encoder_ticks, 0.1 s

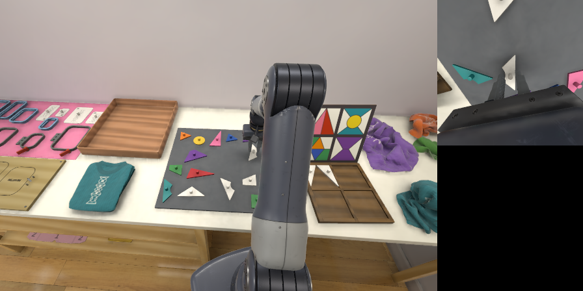R joints 21 46 78 0 56 -4, 531 -178 59, 0 -1 -100, 29 96 0, 25. Torso joints 464. Base. Camera 18 130 690, 66 -19 -73, -28 -96 0
2282,2567,2940,2045,2682,2007,25,464,0,0,2048

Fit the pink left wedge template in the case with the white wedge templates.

2224,2598,2881,2048,2708,2063,25,464,0,0,2048
